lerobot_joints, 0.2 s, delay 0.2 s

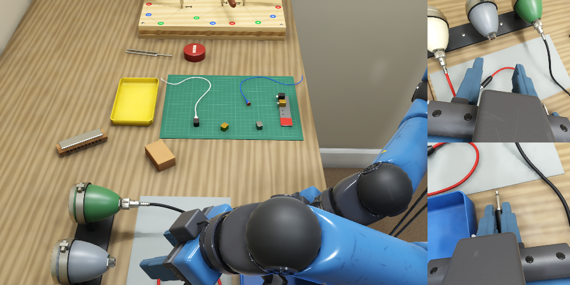R joints -53 8 97 -40 -78 57, 492 90 19, 74 -7 -67, -10 -100 0, 11. L joints 7 20 107 27 -89 -31, 643 185 143, 59 -39 -71, -55 -84 0, 44. Torso joints 609. Base. Camera 593 554 709, -3 -71 -70, -100 4 0
{"right_j1.pos": -52.6, "right_j2.pos": 8.4, "right_j3.pos": 97.0, "right_j4.pos": -40.3, "right_j5.pos": -78.4, "right_j6.pos": 56.8, "right_grip.pos": 12, "left_j1.pos": 7.4, "left_j2.pos": 19.6, "left_j3.pos": 106.6, "left_j4.pos": 27.3, "left_j5.pos": -89.3, "left_j6.pos": -31.5, "left_grip.pos": 47, "t1.pos": 609.2, "forward.pos": 0.0, "left.pos": 0.0, "turn_left.pos": 0.0}

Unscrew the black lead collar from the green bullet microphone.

{"right_j1.pos": -51.0, "right_j2.pos": 6.2, "right_j3.pos": 103.0, "right_j4.pos": -36.9, "right_j5.pos": -77.8, "right_j6.pos": 50.1, "right_grip.pos": 0, "left_j1.pos": 2.7, "left_j2.pos": 18.3, "left_j3.pos": 108.1, "left_j4.pos": 20.8, "left_j5.pos": -85.5, "left_j6.pos": -25.8, "left_grip.pos": 39, "t1.pos": 609.2, "forward.pos": 0.0, "left.pos": 0.1, "turn_left.pos": 0.0}
